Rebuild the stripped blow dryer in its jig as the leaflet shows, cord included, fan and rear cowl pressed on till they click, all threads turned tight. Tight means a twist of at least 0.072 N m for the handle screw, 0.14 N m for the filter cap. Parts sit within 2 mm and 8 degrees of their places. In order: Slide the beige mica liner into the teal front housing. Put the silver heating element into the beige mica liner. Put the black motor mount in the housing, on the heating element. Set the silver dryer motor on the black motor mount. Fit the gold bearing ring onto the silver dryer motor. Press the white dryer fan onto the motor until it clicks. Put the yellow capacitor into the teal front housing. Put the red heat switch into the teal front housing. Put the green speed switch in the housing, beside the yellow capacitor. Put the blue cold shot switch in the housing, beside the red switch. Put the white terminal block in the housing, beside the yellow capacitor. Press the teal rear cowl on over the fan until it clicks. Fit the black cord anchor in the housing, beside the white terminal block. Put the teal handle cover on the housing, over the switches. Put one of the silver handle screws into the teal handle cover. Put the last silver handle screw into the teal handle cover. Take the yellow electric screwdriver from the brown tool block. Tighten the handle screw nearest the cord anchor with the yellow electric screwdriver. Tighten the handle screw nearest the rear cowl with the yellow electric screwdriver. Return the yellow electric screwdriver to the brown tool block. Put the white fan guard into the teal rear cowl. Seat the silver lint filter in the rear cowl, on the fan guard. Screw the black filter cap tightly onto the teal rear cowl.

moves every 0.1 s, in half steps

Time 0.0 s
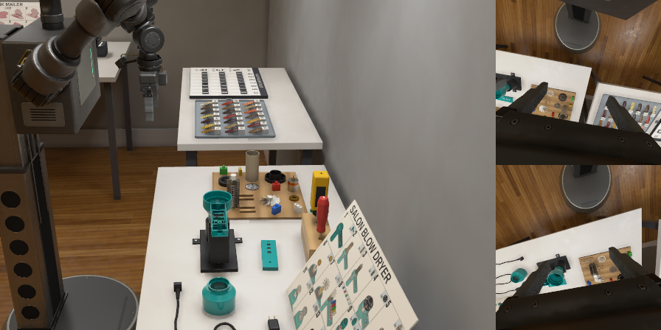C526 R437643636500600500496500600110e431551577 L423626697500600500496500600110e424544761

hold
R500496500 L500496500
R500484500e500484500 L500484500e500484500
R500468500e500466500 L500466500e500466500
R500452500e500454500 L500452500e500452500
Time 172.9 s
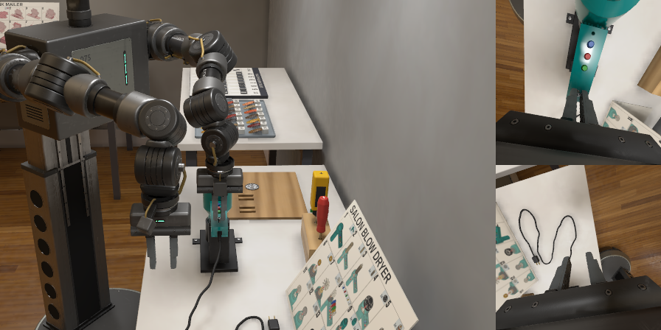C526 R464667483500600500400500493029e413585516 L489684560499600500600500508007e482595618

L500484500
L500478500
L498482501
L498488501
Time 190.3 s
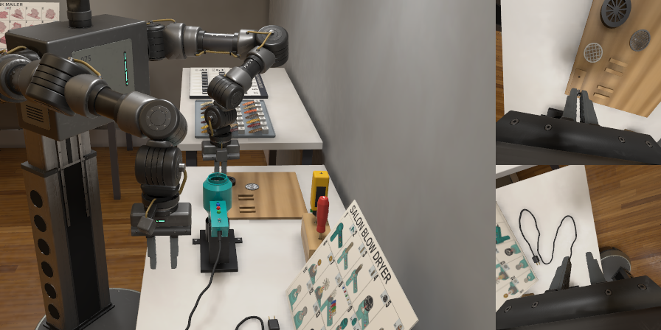C526 R465667483500600500400500493029e413585516 L485699643500600500599500515007e523603682

L499388468500502500500
L500392453
L500400442
L501412427501502502500
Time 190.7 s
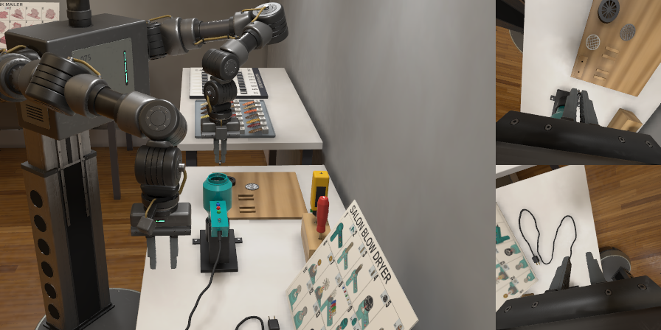C526 R465667483500600500400500493029e413585516 L486678634500600500599500514007e520585678

L503424414501504502500
L502442401500504500500
L501454393500504500500e463464422
L501466387500504500500e461476416
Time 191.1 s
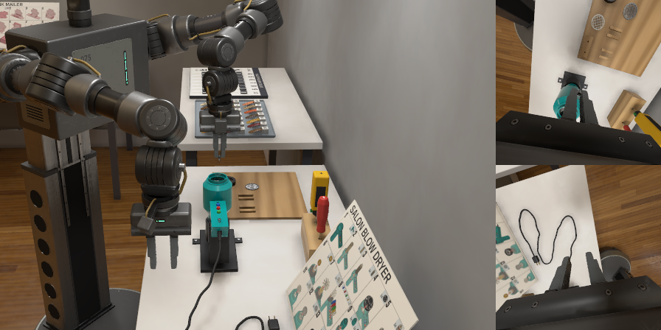C526 R465667483500600500400500493029e413585516 L486667615499600500599501511007e514576666

L503474386500504500500e458486415
L502486384499504498500e455496412
L502502389499504498500e453506413
L502536406e460528419
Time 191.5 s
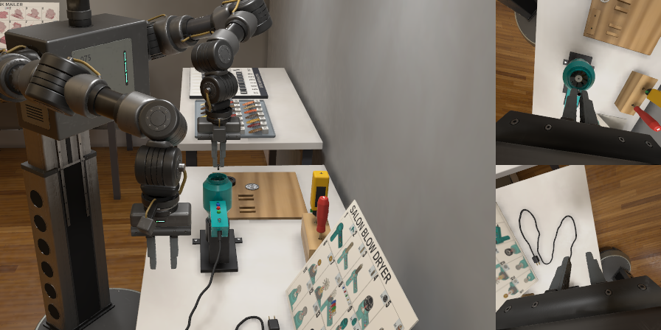C526 R465667483500600500400500493029e413585516 L486665592499600501600501509007e506574649

L503568427
L502580459497502499500
L502570482
L502546499
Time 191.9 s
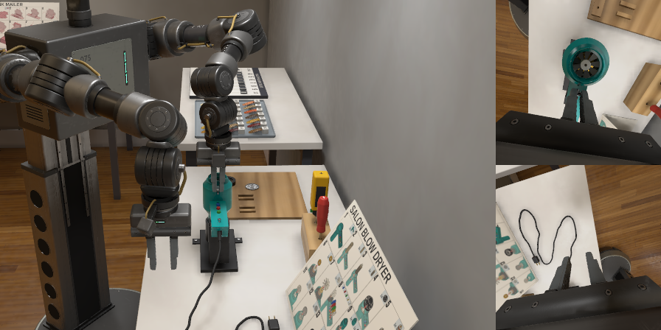C526 R465667483500600500400500493029e413585516 L487679584500600500600500508007e502584639

L501522502
hold
L498504501
hold
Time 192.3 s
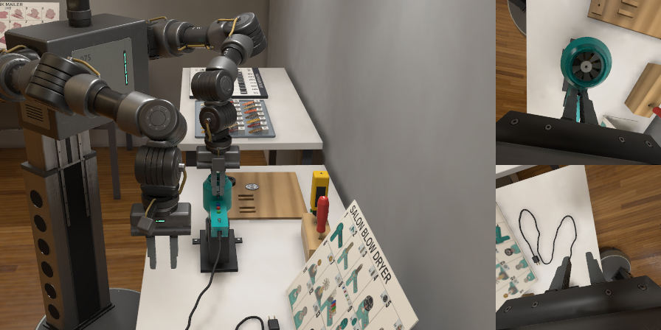C526 R465667483500600500400500493029e413585516 L486680585500600500600500508007e502586639

hold
hold
hold
L498508501
L498516501
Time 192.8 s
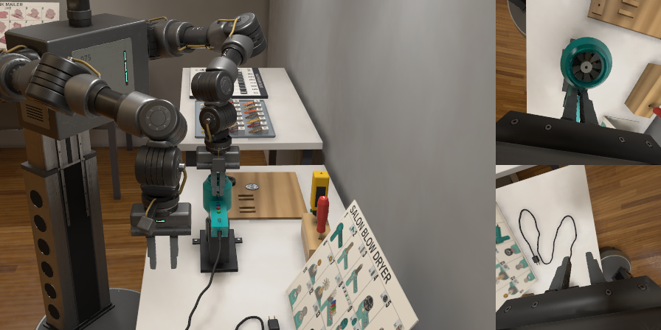C526 R465667483500600500400500493029e413585516 L486681585500600500600500508007e502587639

L498516501
L500510500
L500506500
L500504500
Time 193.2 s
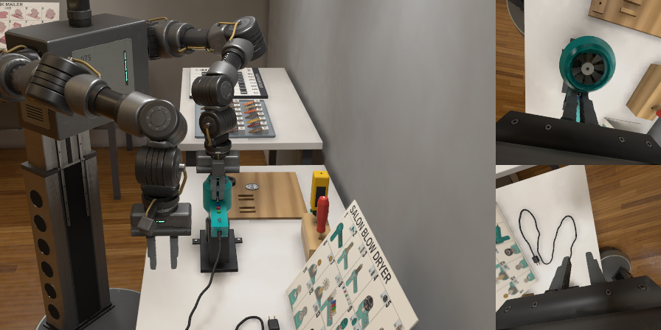C526 R465667483500600500400500493029e413585516 L486684585500600500600500508007e502589638

hold
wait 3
L498500501
hold
L500500500
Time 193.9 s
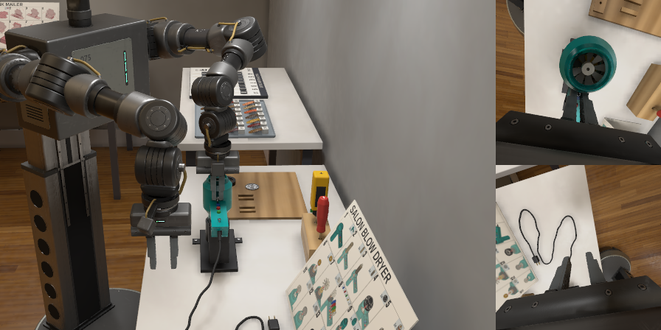C526 R465667483500600500400500493029e413585516 L486684585500600500600500508007e502589638

hold
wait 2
L501502502
L503502503
hold
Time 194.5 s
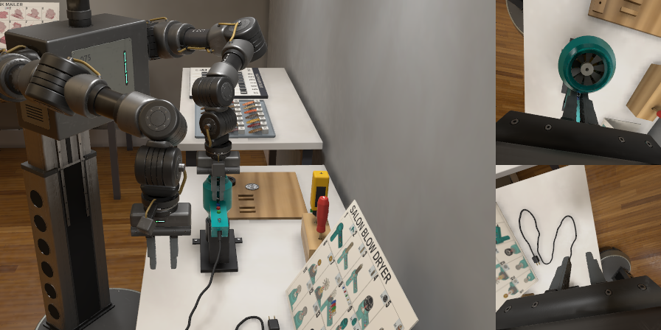C526 R465667483500600500400500493029e413585516 L487684585500600500600500508007e502589638

L501502502
hold
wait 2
L499500498
hold
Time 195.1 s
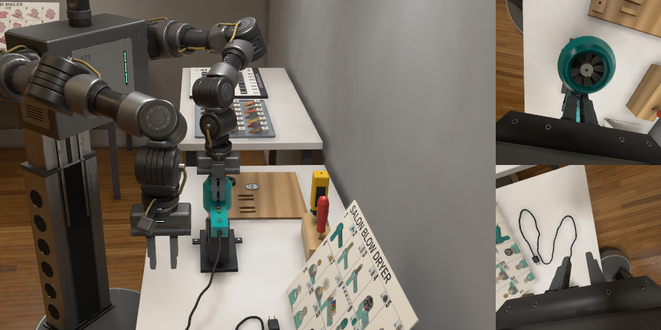C526 R465667483500600500400500493029e413585516 L487684585500600500600500508007e503589638

L500502500
hold
L501502502
hold
hold
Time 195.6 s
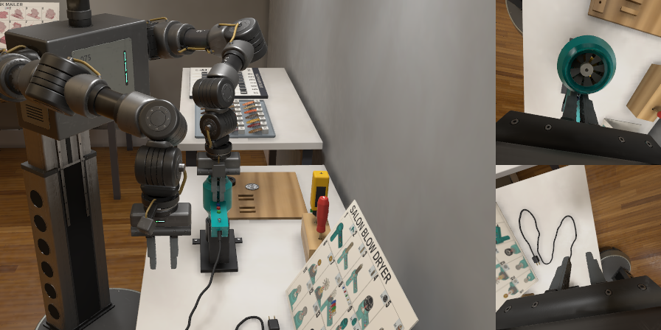C526 R465667483500600500400500493029e413585516 L487685585500600500600500508007e503590638

L500504500
L500506500500500500511
L498506501
hold
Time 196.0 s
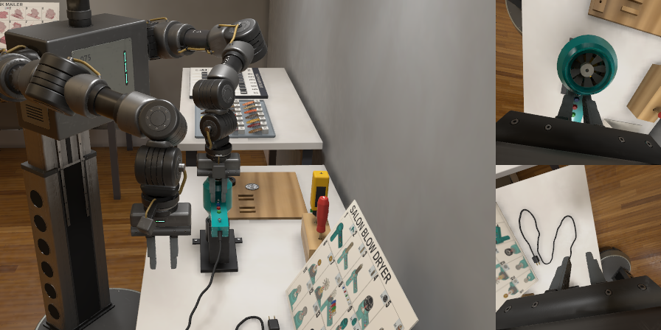C526 R465667483500600500400500493029e413585516 L487686585500600500600500508018e503590638

hold
L500494500
L502470499
L504442501e497456510
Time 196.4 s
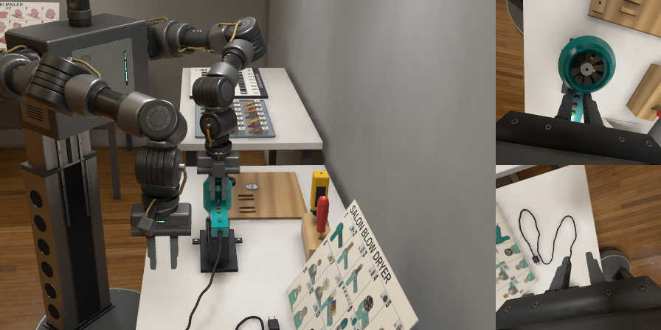C526 R465667483500600500400500493029e413585516 L487683585500600500600500508018e503589638

L517414505e499436522
L532402507498500501500e503430533
L557408511494502500500e512438545
L578426514494502500540
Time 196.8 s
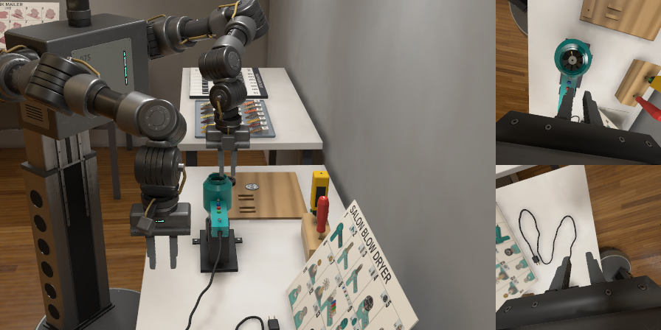C526 R464667483500600500400500493029e413585516 L494665586500600497600500507018e503577644

L596450518492502501540
L607470518489502500540
L612490521489502500540
L612498521489504500527
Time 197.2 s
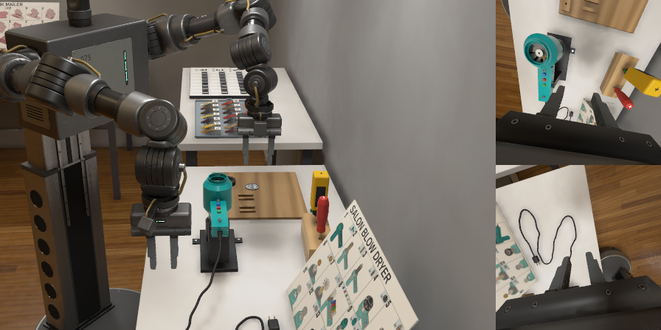C526 R465667483500600500400500493029e413585516 L515660590499600491600501505058e509574655

L612502521491504499500
L611502519489502498500
L614502520489502498500
L615502522489502498500e512516515
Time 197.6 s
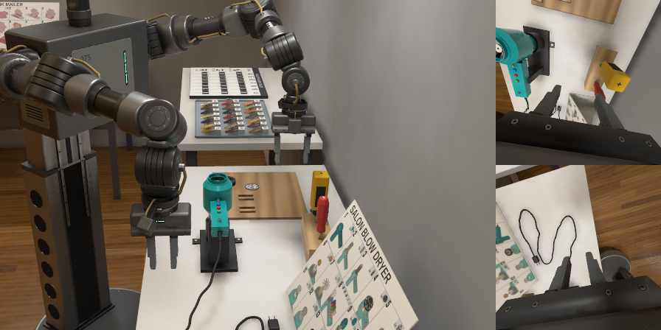C526 R465667483500600500400500493029e413585516 L537660594499599484600501503064e513577661

L611502519489504498500e505514502
L605504519490502497500
L575518513493502498500
L541530506
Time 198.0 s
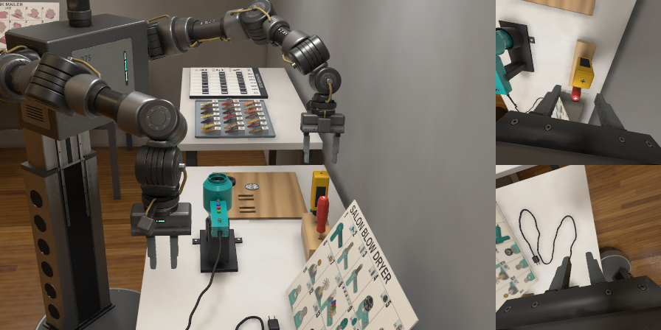C526 R465667483500600500400500493029e413585516 L555662597499598478600501501064e514581660

L513530502
L504516499
L500508500
hold
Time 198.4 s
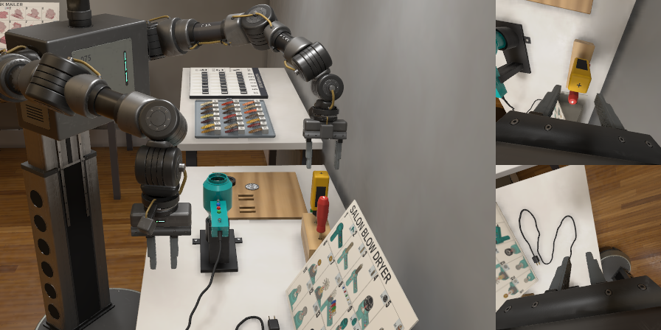C526 R465667483500600500400500493029e413585516 L556666597500598478600500501064e514585659

hold
hold
L498520501
L498542501
L498560501498498501500
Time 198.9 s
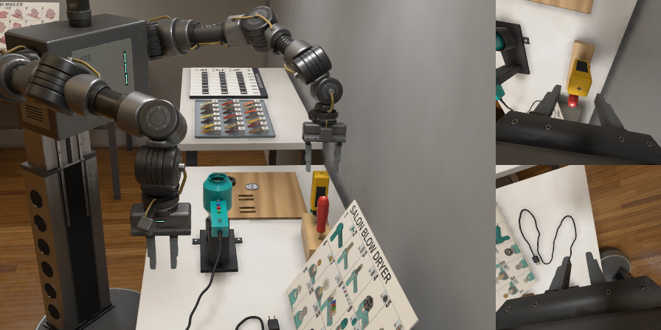C526 R465667483500600500400500493029e413585516 L556669597500598478600500501064e515587659

L500564500
L498562501
L498550501
L498530501499500498500
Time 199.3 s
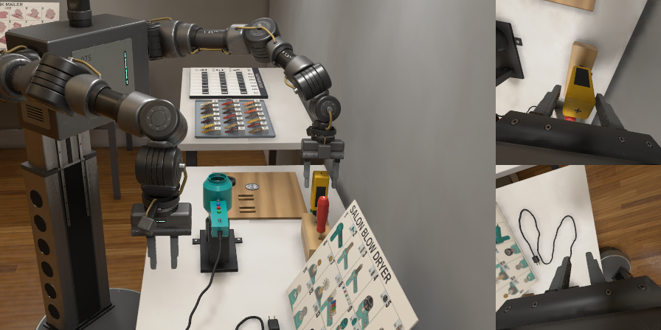C526 R465667483500600500400500493029e413585516 L556681597500597477600501502064e516595660

L498516501
L500504500
hold
hold
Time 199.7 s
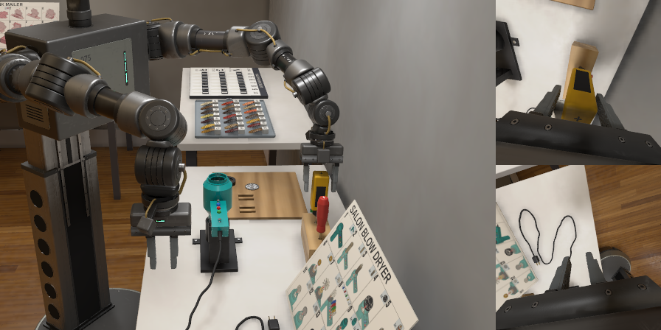C526 R465667483500600500400500493029e413585516 L556683597501597477600500502064e516596660

L500500500500500500460
L500498500500500500460
L498498501500500500460
L498498501500500500460
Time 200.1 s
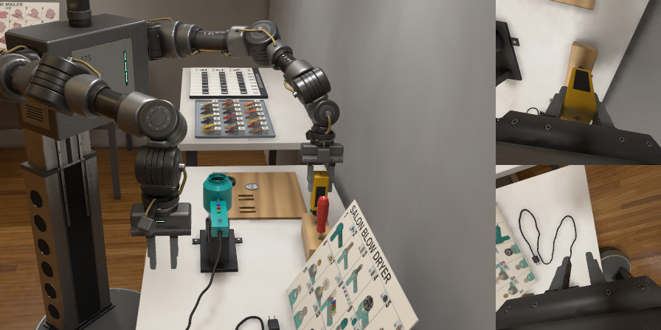C526 R465667483500600500400500493029e413585516 L556683597501597477600500502042e516596660

L500500500500500500460
L500500500500500500490
L500500500500500500490
L500500500500500500490
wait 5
